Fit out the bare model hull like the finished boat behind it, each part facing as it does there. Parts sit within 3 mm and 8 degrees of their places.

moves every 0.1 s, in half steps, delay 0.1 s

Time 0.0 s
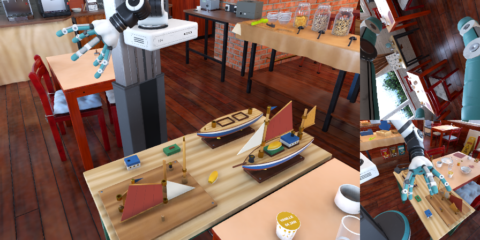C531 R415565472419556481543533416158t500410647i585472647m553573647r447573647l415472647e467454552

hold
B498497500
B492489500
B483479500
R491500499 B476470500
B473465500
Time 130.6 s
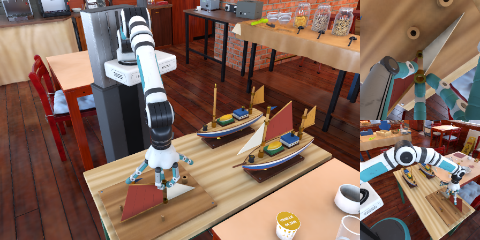C531 R484653408500600500537500407019t500482646i613464629m510514647r490514647l391465633e460545496

Rt500504501m497495500r503496500
Rt500503498m497497497r502497498
Rt500510493i496501504m494492493r506492494l499500499
Rt500517488i494502505m491488489r509488490l502501502
R499496503t500518489i494502505m491487491r509488491l504501504
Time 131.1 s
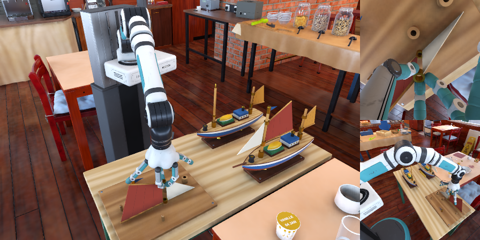C531 R484653408500600500537500407014t500484647i613464629m508511647r491512647l391465633e460545496

R499480503t500517490i494502505l505501504
R499464503i494502505l505501504
R501456502t500516490i494502505l505502503
R501456502i494502504l503501502
R501452502500492500500i494502504l503501502
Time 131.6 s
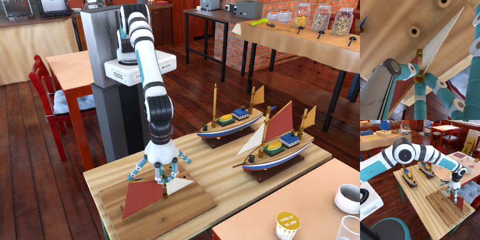C531 R484649408500600500537500407011t500485646i604466637m508511646r493511646l398467638e460542498

R499444503500482500500i495502503r507487491l505502503
R501434508500472500500i494502503l504501503
R505430513500462500500
R509428518502456499500i495501502
R512430521502456499500i495501502l498499498
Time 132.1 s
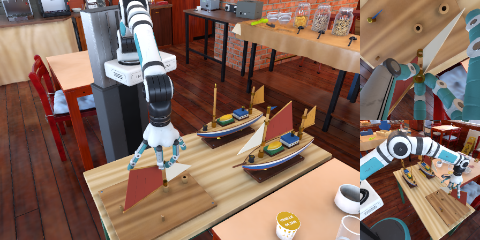C531 R484634409500600500551500414011t500485646i595470643m507510646r492511646l403468642e459534502

R514430527500456500500
R515430531500454500500
R517432536500454500500
R521434539501454497500
R522436543501454497500
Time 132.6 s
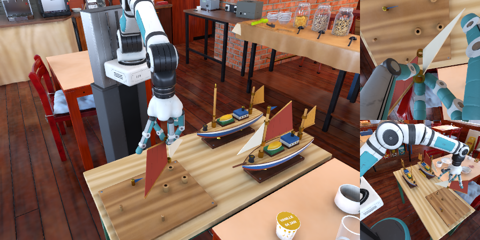C531 R488614417500600500585500447011t500485646i589471645m507510646r492511646l406469643e459523510

R523438545500452500500
R526440548500452500500
R527440550501452497500
R527442552501452497500
R529444555499450498500
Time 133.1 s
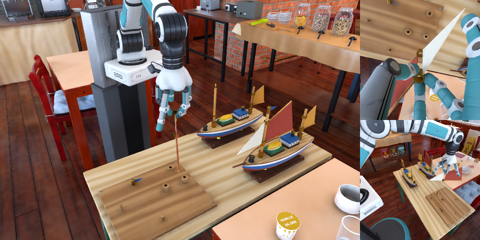C531 R495598429502600501599499489011t500485646i589471645m507510646r492511646l406469644e459512521

R530446559499450498500
R531448561501450497500
R533450562501448497500
R534452564501448497500
R535452568499446498500
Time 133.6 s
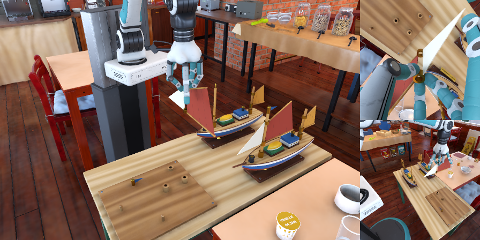C531 R504584444503600501593497536011t500485646i589471645m507510646r492511646l406469644e459504534

R536454570499446496500
R539458571499446496500
R539460573501444496500
R541464577501442496500
R542468580499442496500
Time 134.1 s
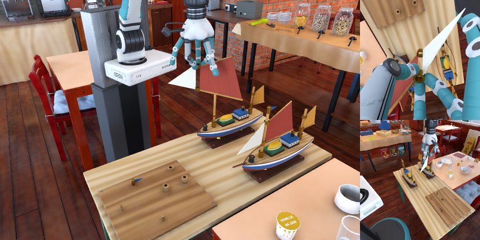C531 R515572463505600502563495578011t500485646i589471645m507510646r492511646l406469644e458498547

R546474585499440496500
R547480587499438496500m493487491
R547494589497438497500
R546508585497438497500
R537528572499444496500
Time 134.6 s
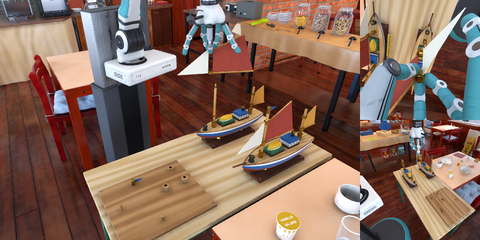C531 R528567486506600503510497599011t500485646i589471645m508510646r492511646l406469644e455494558

R526544554499450496500
R516552532499458496500
R505548515499466498500
R499530504499480498500
hold
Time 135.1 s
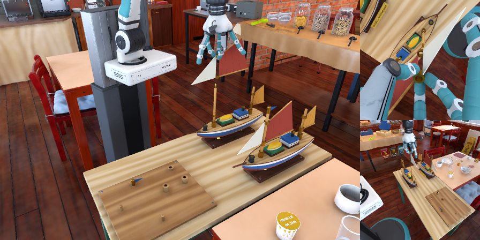C531 R536577499506600503469499595011t500485646i589471645m508510646r492511646l406469644e456494561

hold
hold
hold
hold
R496498499
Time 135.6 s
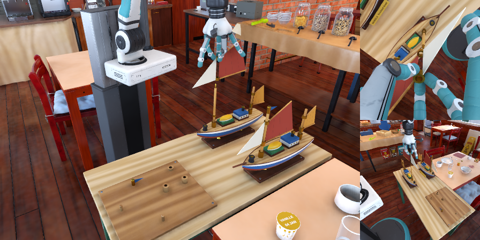C531 R536579499507600503464499593011t500485646i589471645m508510646r492511646l406469644e456494561

R493498498
hold
hold
hold
R496500501500502500500
R494504500498506501500
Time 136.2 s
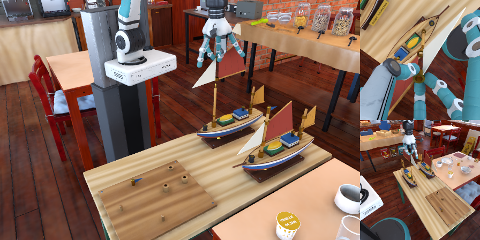C531 R535580499507600503464499593011t500485646i589471645m508510646r492511646l406469644e456494561

R494506500498506501500t500517489m492488492
R494508502498506501500
R494508502
R496508499
R496508499
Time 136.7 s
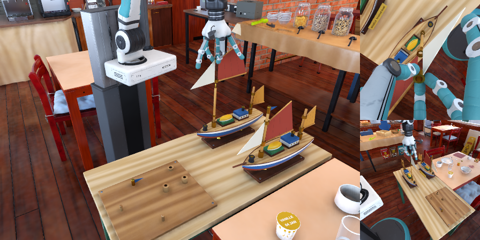C531 R535582499506600502468500595011t500485645i589471645m508510646r492511646l406469644e456494561

R496508501
R498504501
R497504499
R497506499
R496508501
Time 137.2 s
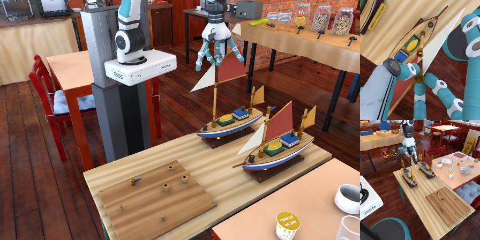C531 R535584499506600502468500595011t500485645i589471645m508510646r492511646l406469644e456494561

R496508501
R496508501
R496508499
R496508499
R497510499
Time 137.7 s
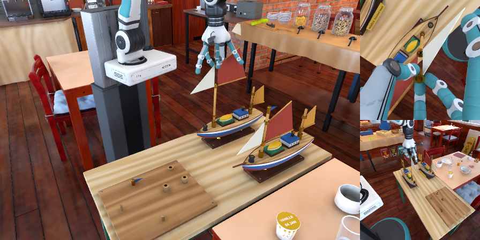C531 R535587499506600502468500595011t500485645i589471645m508510646r492511646l406469644e457494560

R498510501
R496510501
R496508501
R496508499
R497510499
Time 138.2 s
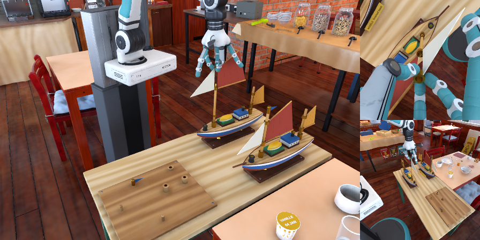C531 R535590499506600502468500595011t500485645i589471645m508510646r492511646l406469644e457494560

R498510501
R496510501
R496508501
R496508499
R496510499
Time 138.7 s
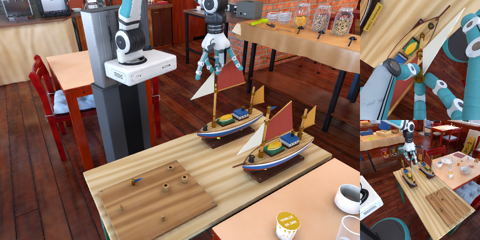C531 R535593499506600502468500595011t500485645i589471645m508510646r492511646l406469644e458495559

R496510499
R498510501
R498508501
R496508501
R496508501
